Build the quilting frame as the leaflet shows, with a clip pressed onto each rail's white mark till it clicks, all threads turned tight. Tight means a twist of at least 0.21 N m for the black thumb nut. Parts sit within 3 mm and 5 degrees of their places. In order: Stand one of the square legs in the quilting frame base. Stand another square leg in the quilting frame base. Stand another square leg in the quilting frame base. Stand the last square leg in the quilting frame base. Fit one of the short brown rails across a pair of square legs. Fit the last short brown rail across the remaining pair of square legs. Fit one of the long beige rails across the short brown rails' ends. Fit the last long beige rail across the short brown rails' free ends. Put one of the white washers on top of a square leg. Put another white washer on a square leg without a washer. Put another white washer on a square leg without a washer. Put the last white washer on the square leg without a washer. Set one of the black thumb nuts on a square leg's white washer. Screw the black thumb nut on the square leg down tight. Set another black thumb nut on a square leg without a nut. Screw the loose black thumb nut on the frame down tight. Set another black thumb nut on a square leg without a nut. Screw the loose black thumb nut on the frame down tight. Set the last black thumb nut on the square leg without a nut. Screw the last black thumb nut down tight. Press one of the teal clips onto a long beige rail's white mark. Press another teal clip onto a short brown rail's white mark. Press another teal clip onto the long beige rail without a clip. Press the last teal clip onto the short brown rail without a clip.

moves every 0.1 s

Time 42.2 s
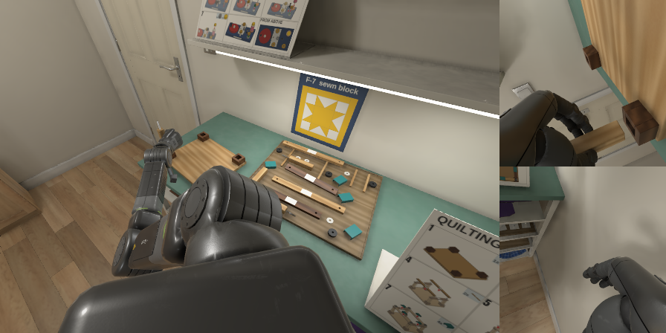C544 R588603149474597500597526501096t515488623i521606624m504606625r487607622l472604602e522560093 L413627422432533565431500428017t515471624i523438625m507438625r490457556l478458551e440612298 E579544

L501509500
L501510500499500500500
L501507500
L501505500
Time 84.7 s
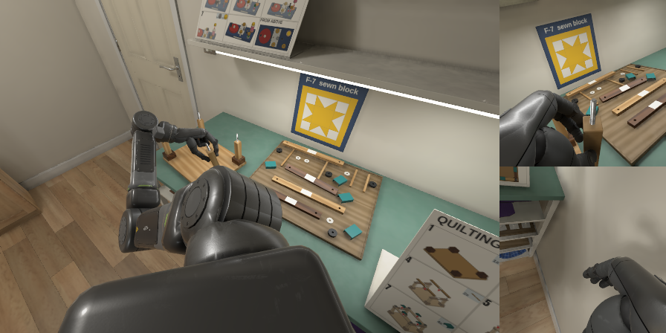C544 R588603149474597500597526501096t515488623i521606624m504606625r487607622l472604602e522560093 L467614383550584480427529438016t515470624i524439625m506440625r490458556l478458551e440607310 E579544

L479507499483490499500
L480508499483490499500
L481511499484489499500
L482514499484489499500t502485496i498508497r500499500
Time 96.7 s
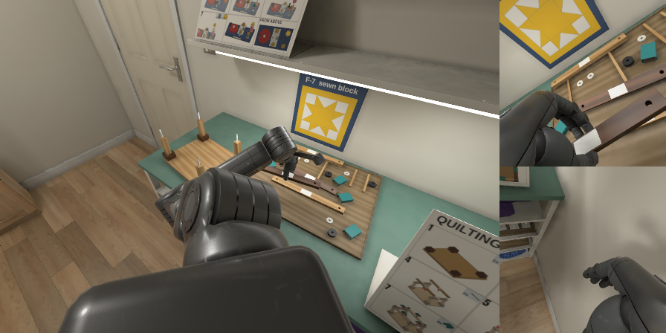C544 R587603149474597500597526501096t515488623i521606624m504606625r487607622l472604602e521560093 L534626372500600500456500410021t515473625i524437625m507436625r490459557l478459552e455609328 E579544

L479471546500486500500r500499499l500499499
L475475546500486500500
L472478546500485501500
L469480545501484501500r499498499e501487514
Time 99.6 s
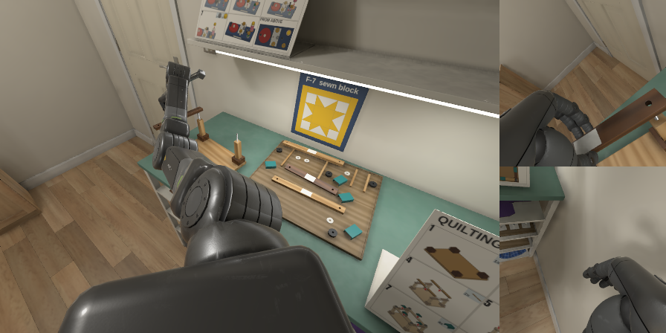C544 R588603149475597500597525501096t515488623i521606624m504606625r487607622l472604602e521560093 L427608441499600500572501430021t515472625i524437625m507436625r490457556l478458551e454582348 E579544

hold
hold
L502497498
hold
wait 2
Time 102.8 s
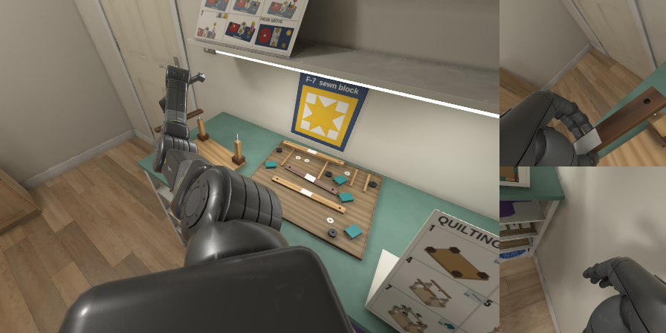C544 R588603149475597500597525501096t515488623i521606624m504606625r487607622l472604602e521560093 L427611440500600500570500429021t516473625i524437625m507437625r490457556l478458551e454584347 E579544

hold
L501500499
L501505499
L502511499
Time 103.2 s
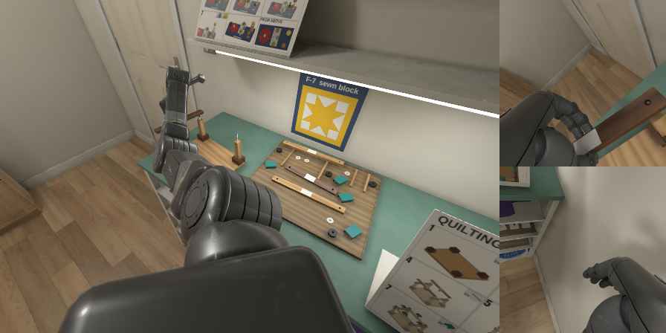C544 R588603149475597500597525501096t515488623i521606624m504606625r487607622l472604602e521560093 L427613440500600500570500429021t515473625i524437625m507437625r490457556l478458551e454584347 E579544

L502514499
L501514499501500501500
L501511499
L501508499
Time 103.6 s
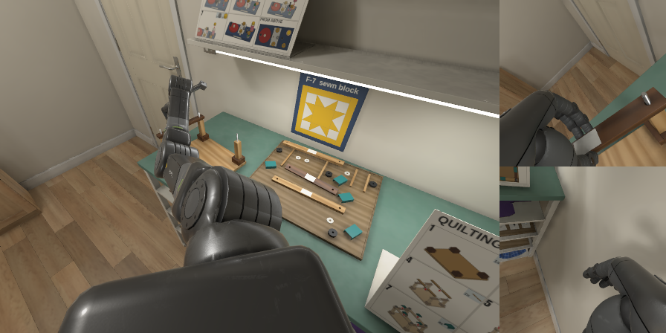C544 R588603149475597500597525501096t515488623i521606624m504606625r487607622l472604602e521560093 L427618440500600500570501429021t515473625i524437625m507437625r490457556l478458551e454587346 E579544

L501503499
hold
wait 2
Lt500491498i500504499m499504499
Lt500501500i500501500m500501500
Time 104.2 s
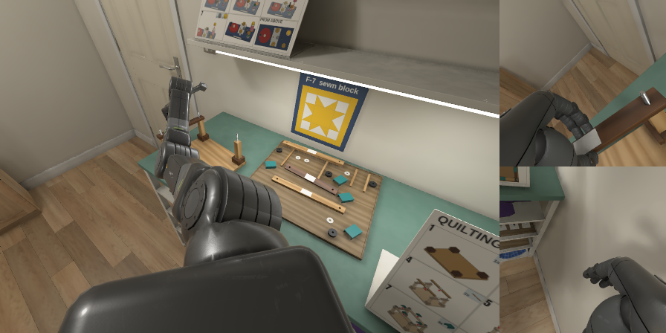C544 R588603149475597500597525501096t515488623i521606624m504606625r487607622l472604602e521560093 L427619440499600501570501429021t515473625i524437625m506437625r490457556l478458551e454588346 E579544

Li500499500m500499500
Lt500501500i500498500m500498500
Lt500501500i500497500m500497500
Lt500502500i500497500m500497500
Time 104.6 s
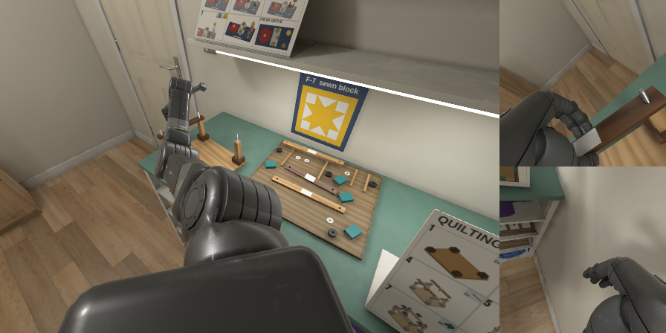C544 R588603149475597500597525501096t515488623i521606624m504606625r487607622l472604602e521560093 L427619440500600500570501429026t515475625i524434625m506434626r490457556l478458551e454588346 E579544

Lt500505500i500495500m500494500r500502504l500501503
Lt500503500r500501503
Lr500502507l501502506
Lr500500504l501501504
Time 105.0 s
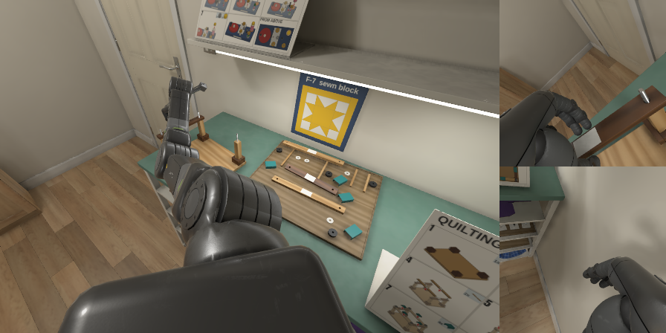C544 R588603149475597500597525501096t515488623i521606624m504606625r487607622l472604602e521560093 L427619440500600500570501429034t515478625i524429625m506429626r490459560l478460554e454588346 E579544

L502493500t500499500r500500504l500500503
L502483500r500500502l500500502
L512477499500502500500r500500502
L529478498500506500500
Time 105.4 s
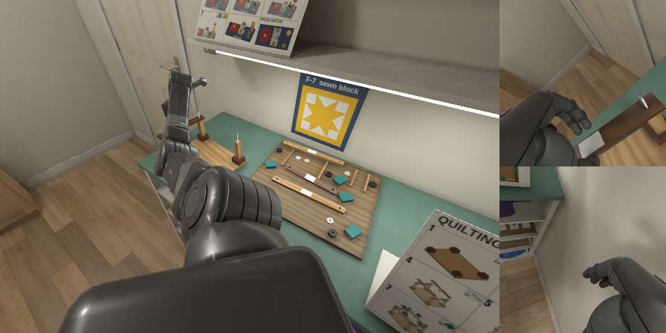C544 R588603149475597500597525501096t515488623i521606624m504606625r487607622l472604602e522560093 L428614440500600500570501428034t515478625i524429625m506429626r490459564l478460558e454587346 E579544

L546483496500510500500r500500502l501500501
L556489494500513500500e502510496
L560493493499514500500r500501501
L560496491499516500500l500501501
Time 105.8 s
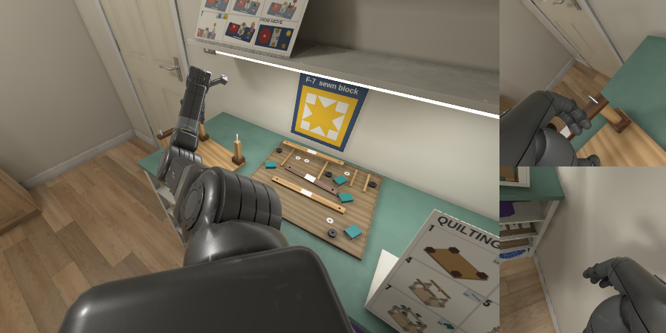C544 R588603149474597500597526501096t515488623i521606624m504606625r487607622l472604602e521560093 L451610438499600500555501417033t515478625i524429625m506429626r490459566l479460559e455591345 E579544

L560498490500517499500
L559499488500518499500
L560500486499519499500
L560500485499520499500e504507497
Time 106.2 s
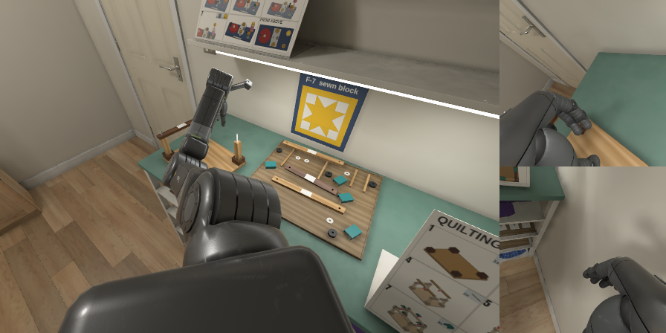C544 R587603149474597500597526501096t515488623i521606624m504606625r487607622l472604602e521560093 L472610434499600501535501406033t515478625i524429625m506429626r490460566l478461560e458596344 E579544

L559502484500520499500e503506497
L559503482500520500500
L559504481500521500500
L558505480499521499500
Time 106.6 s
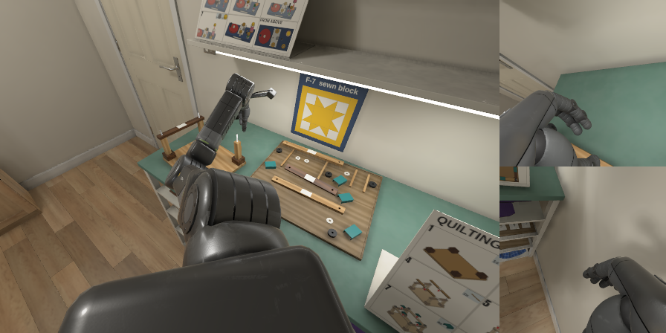C544 R587603149475597500597525501096t515488623i521606624m504606625r487607622l472604602e521560093 L498611426499600501504501400033t515478625i524429625m506429626r490460566l478461560e460598343 E579544

L556506479499521499500
L556507478500520499500
L556509476500520499500e505502502
L555510475500520499500
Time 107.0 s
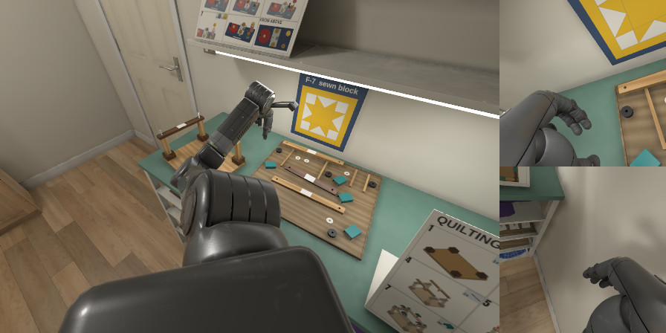C544 R587603149474597500597526501096t515488623i521606624m504606625r487607622l472604602e521560093 L520615416500600500476500403033t515478625i524429625m506429626r490460566l478461560e463600343 E579544

L552512474500519500500
L551514473500518500500
L551519471499518499500
L548522471499517499500
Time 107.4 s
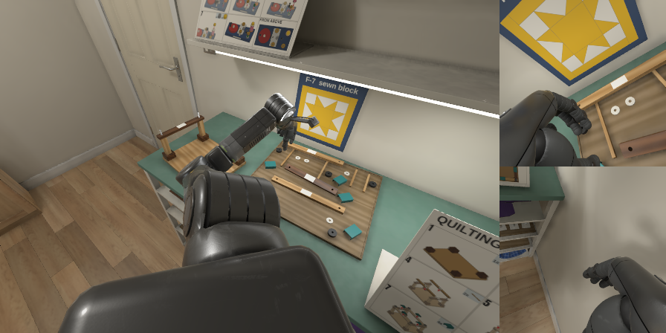C544 R587603149475597500597525501096t515488623i521606624m504606625r487607622l472604602e521560093 L540621405500600500452500412033t515478625i524429625m506429626r490460566l478461560e466601344 E579544

L543528471499516499500
L537533473500514499500
L527536479500511500500
L517533487500508500500
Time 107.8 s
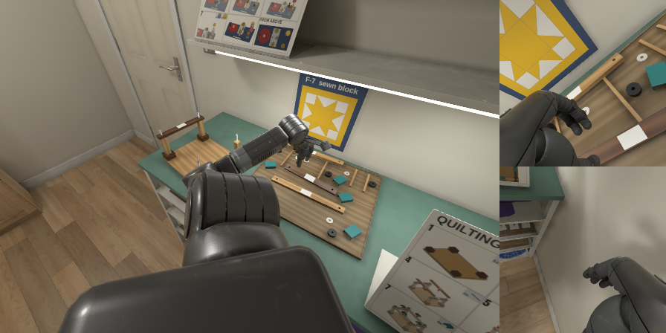C544 R587603149474597500597526501096t515488623i521606624m504606625r487607622l472604602e521560093 L553634395500600500437500422033t515478625i524429625m506429626r490460566l478461560e469604343 E579544

L508524494500505499500
L503512498
hold
hold
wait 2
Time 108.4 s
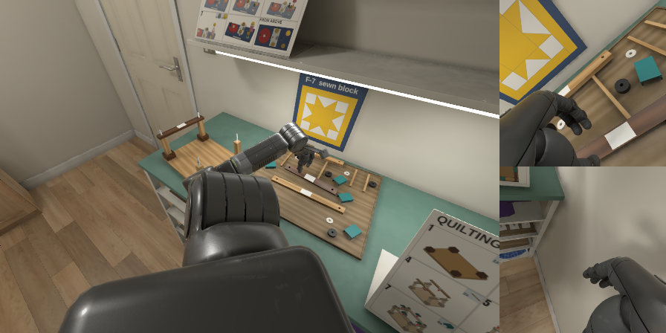C544 R587603149474597500597526501096t515488623i521606624m504606625r487607622l472604602e521560093 L554639394501600500435500424033t515478625i524429625m506429626r490460566l478461560e470606341 E579544

L501500501
hold
L501500501
hold
L501500500
hold
L502500499
L509501493
L517503486500500501500e508500503
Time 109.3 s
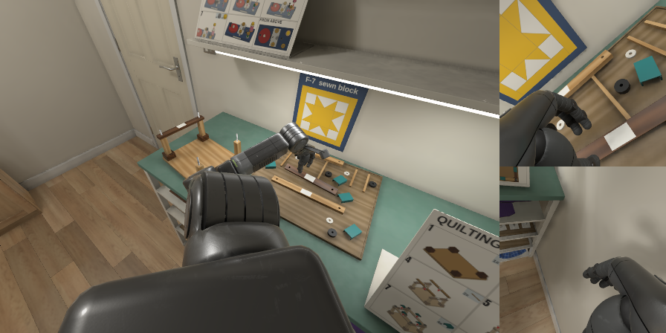C544 R587603149475597500597525501096t515488623i521606624m504606625r487607622l472604602e521560093 L555640394501600500435500424033t515478625i524429625m506429626r490460566l478461560e470607341 E579544

L521503483
L519503485
L516504486500501500500
L513504488
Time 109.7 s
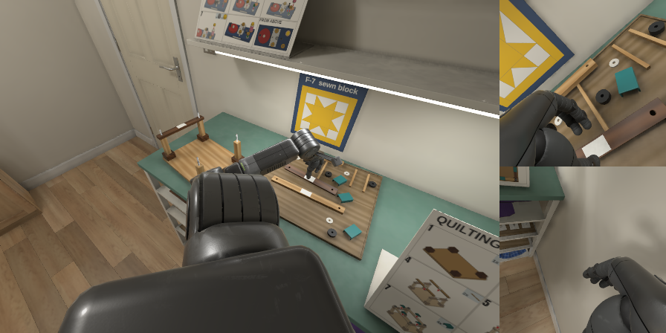C544 R587603149474597500597526501096t515488623i521606624m504606625r487607622l472604602e520560093 L562641388500600500435500424033t515478625i524429625m506429626r490460566l478461560e474608342 E579544

L511504491
L509504493
L507504495
L505504497
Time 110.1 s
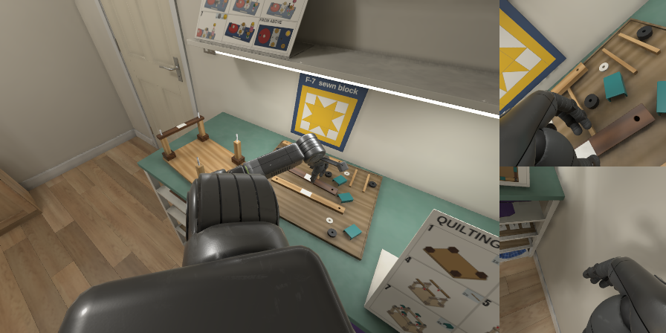C544 R587603149475597500597525501096t515488623i521606624m504606625r487607622l472604602e520560093 L566643384500600500434500425033t515478625i524429625m506429626r490460566l478461560e477609341 E579544

L502508499
L501511500
L498509498
L497503496
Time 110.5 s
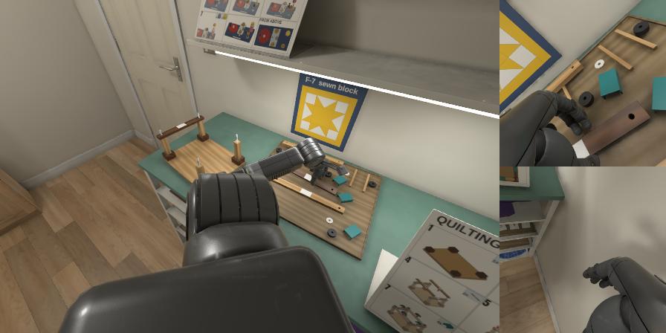C544 R587603149475597500597525501096t515488623i521606624m504606625r487607622l472604602e520560093 L566647383500600500434500425033t515478625i524429625m506429626r490460566l478461560e476610340 E579544

L496500494
L496499494
L499494497
L500489502
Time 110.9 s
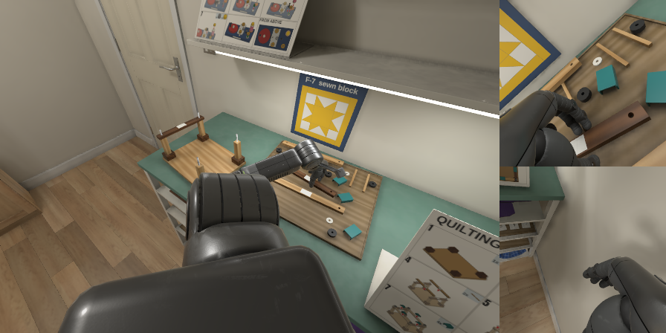C544 R587603149475597500597525501096t515488623i521606624m504606625r487607622l472604602e520560093 L564646381500600500434500425034t515478625i524429625m506428626r490460566l478461560e474611339 E579544

L496490508500502500500
L489496514500504500500
L481499519500504501500
L478499522
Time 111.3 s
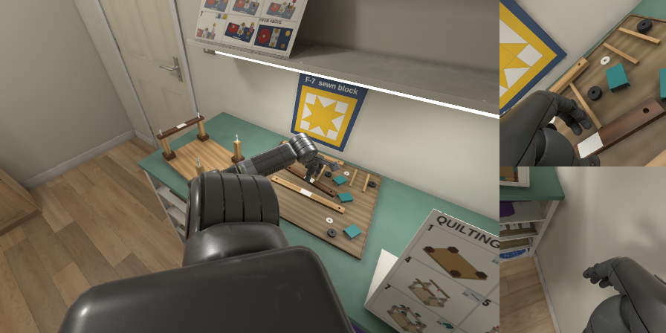C544 R587603149474597500597526501096t515488623i521606624m504606625r487607622l472604602e520560093 L561644385500600500432500427034t515478625i524429625m506428626r490460566l478461560e471608341 E579544

L479499520
L484499516
L491499510
hold
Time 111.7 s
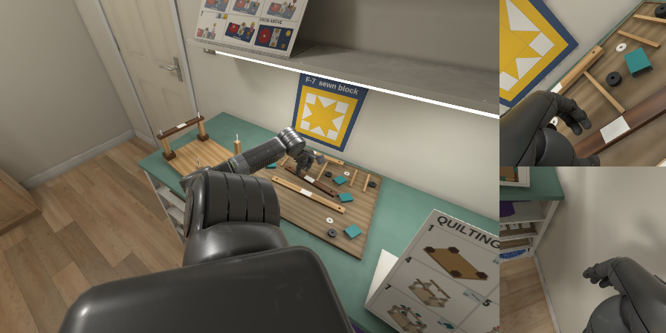C544 R587603149475597500597525501096t515488623i521606624m504606625r487607622l472604602e521560093 L553643393500600500431500428034t515478625i524429625m506428626r490460566l478461560e468606341 E579544

hold
L501500500
hold
L501500500
L502501501500500499500
L503501502500501499500
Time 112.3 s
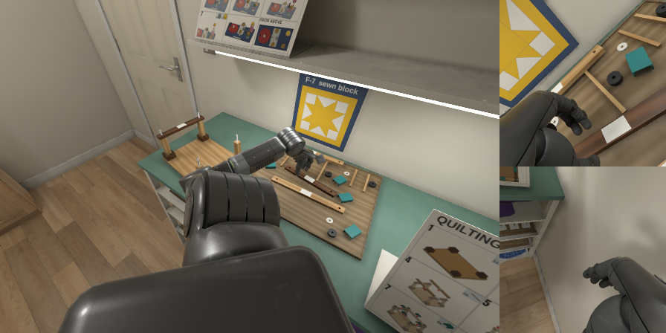C544 R587603149474597500597526501096t515488623i521606624m504606625r487607622l472604602e521560093 L553643393500600500431500428034t515478625i524429625m506428626r490460566l478461560e467606341 E579544

L503501502
L502504501
L502509500
L501512499
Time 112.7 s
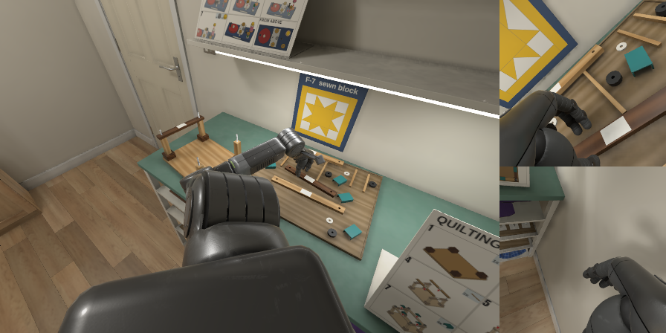C544 R587603149474597500597526501096t515488623i521606624m504606625r487607622l472604602e521560093 L554645394500600500430500428034t515478625i524429625m506428626r490460566l478461560e468606340 E579544

L501511500
L501508500
L501503500
hold
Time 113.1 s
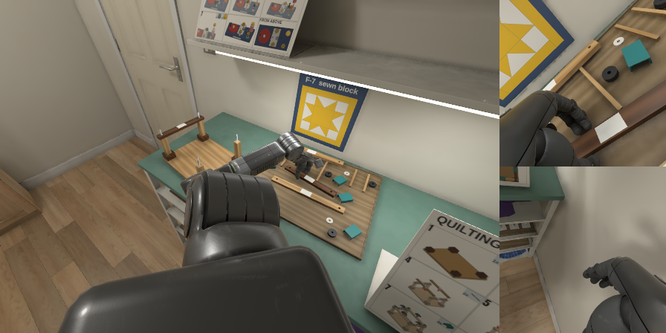C544 R587603149475597500597525501096t515488623i521606624m504606625r487607622l472604602e521560093 L554649394500600500430500428034t515478625i524429625m506428626r490460566l478461560e468607340 E579544

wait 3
Lt500496500i500503500m500503500
Lt500494500i500505500m500506500
Li500505500
Lt500493500i500505500m500506500
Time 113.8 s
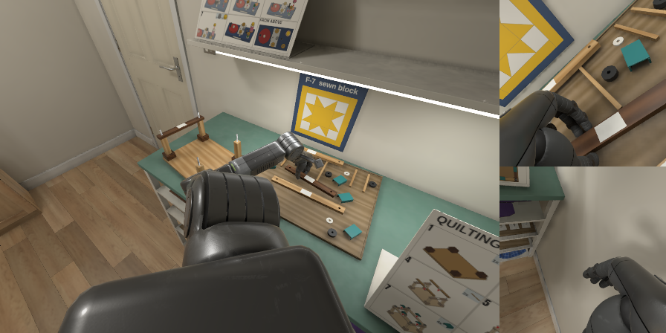C544 R587603149475597500597525501096t515488623i521606624m504606625r487607622l472604602e521560093 L554649394500600500430500428025t515474625i524433625m506433626r490460566l478461560e468607340 E579544

Lt500494500i500506500m500506500
Lt500498500i500503500m500503500
Lt500492497i499503499m500503498
Lt501486496i498505498m500505497r500500497l501499498
L501500500t501480494i498507497m500507496
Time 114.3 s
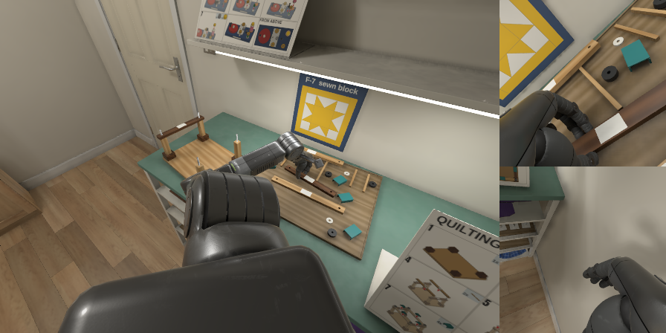C544 R587603149474597500597526501096t515488623i521606624m504606625r487607622l472604602e521560093 L554649394500600500430500428022t515473625i524436626m506436625r490460565l478461559e468607340 E579544

L501493500t502482495r500500497l501499497
L501485500r500500497
L501477500501499499500i499508498m499508497l501500498
L500472500502498498500t501483495r500500497l500500498
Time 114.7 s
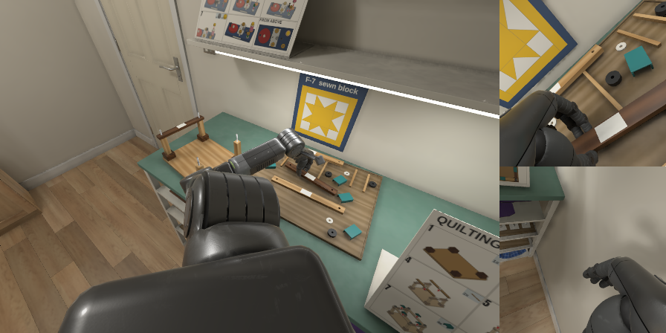C544 R587603149474597500597526501096t515488623i521606624m504606625r487607622l472604602e521560093 L554645394500600500430501428021t515472624i523436625m507436625r490460562l479460556e468606340 E579544

L497465499506494495500
L494460498510490492500r500499497l500500498
L489459497511487490500
L486460497512486491500r500499497l500499498
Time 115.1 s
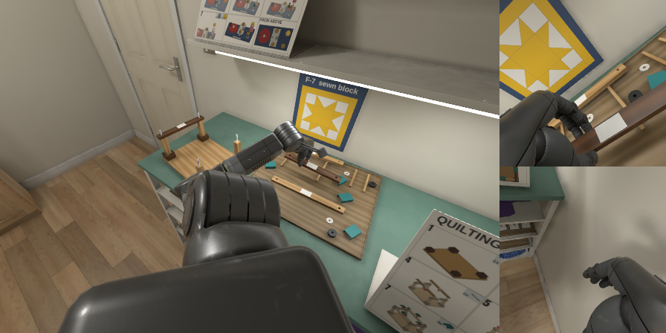C544 R587603149475597500597525501096t515488623i521606624m504606625r487607622l472604602e521560093 L552629394510599513441516421021t515472624i523435625m506436625r490459559l479460554e464608336 E579544

L482463497512485492500
L479465497512484493500e492509483
L476470497511484494500r500499499l500499498
L474473497511484496500
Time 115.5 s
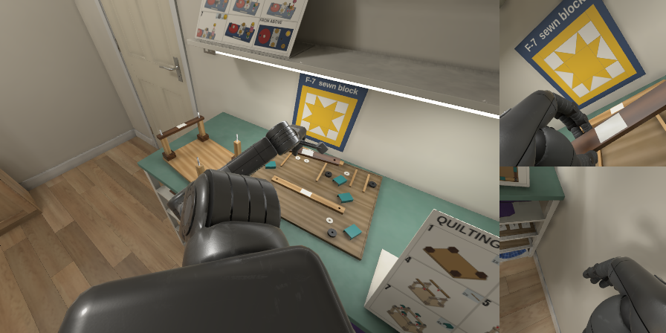C544 R587603149474597500597526501096t515488623i521606624m504606625r487607622l472604602e521560093 L543614393516593532462535415021t515472624i523436625m506436625r490459557l478459552e461613329 E579544

L471476496510483496500
L470477496510482497500
L468481497509481498500e497507486
L466482497508481499500
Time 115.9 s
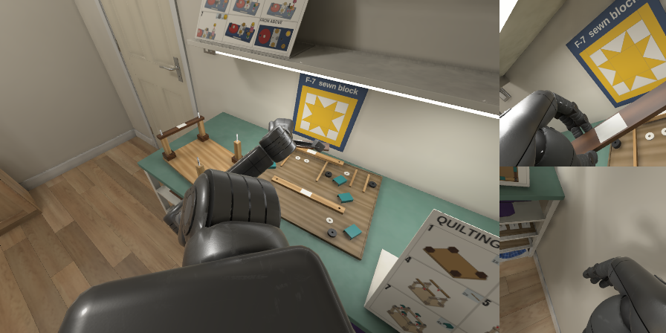C544 R587603149474597500597526501096t515488623i521606624m504606625r487607622l472604602e521560093 L532606392512588546482548414021t515472624i523436625m506436625r490458556l478458551e460617322 E579544

L464485498506481500500
L462487498504480500500
L461490498502479500500e500503495
L460491498501479500500e500501498
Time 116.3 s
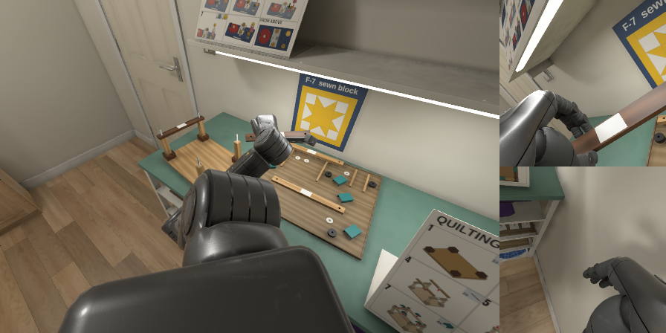C544 R587603149474597500597526501096t515488623i521606624m504606625r487607622l472604602e521560093 L516599392499584555507554416021t515472624i523436625m506436625r490458556l478458551e459619318 E579544

L459493499499479500500e500501499
L458495500497480500500e502501500
L457498500495480499500e502501500
L456501500494480498500e501501500
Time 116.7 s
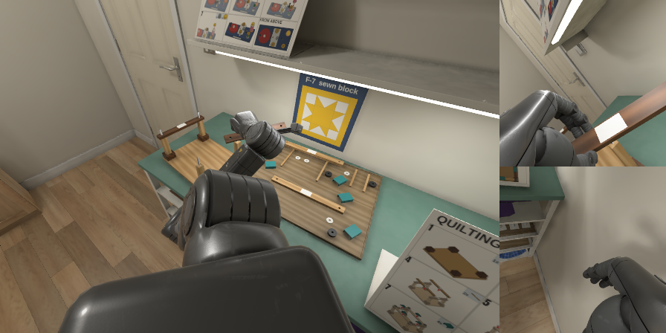C544 R587603149474597500597526501096t515488623i521606624m504606625r487607622l472604602e521560093 L496597391484585550533552421021t515472624i523436625m506436625r490458556l478458551e459619318 E579544

L455503500493480496500e501501498
L454506500492481495500e500501497
L454511500492482494500e499502494
L456516500492484494500
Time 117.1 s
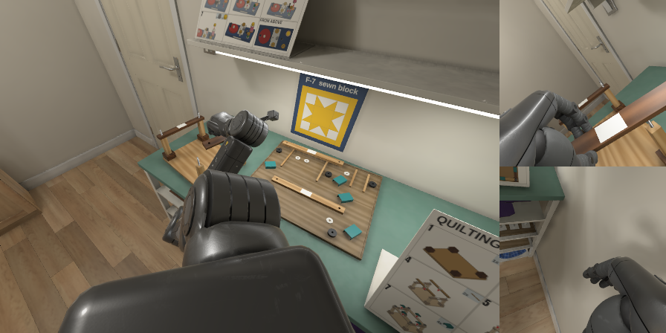C544 R587603149474597500597526501096t515488623i521606624m504606625r487607622l472604602e521560093 L476600390479591535557541429021t515472624i523436625m506436625r490458556l478458551e460620316 E579544

L466519500492487494500
L478520500493490494500
L490513500
L497505500499498499500
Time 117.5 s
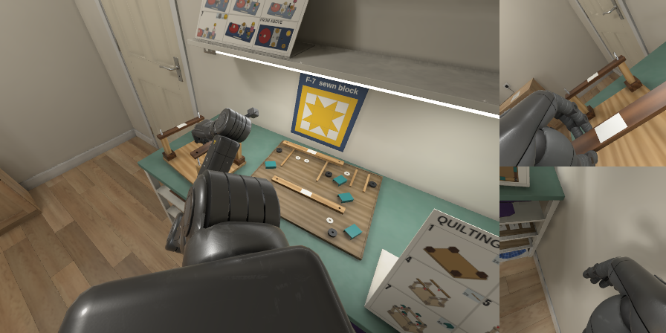C544 R588603149475597500597525501096t515488623i521606624m504606625r487607622l472604602e521560093 L466607390482595524569530434021t515472624i523436625m506436625r490458556l478458551e461622314 E579544

hold
hold
L503503501501501501500
L503506502501502501500
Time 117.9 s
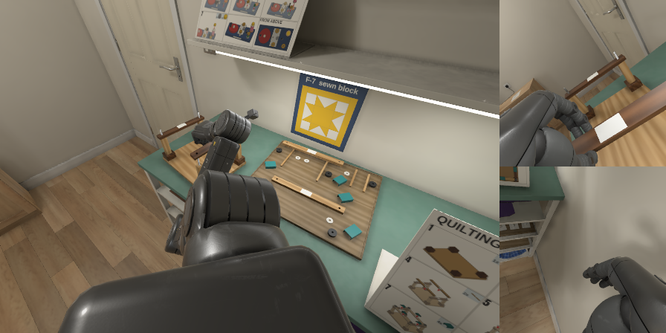C544 R587603149475597500597525501096t515488623i521606624m504606625r487607622l472604602e521560093 L466608390482595524569530434021t515472624i523436625m506436625r490458556l478458551e461622313 E579544

L502508501
L501506501
L500505501496500495500
L499503502492500491500
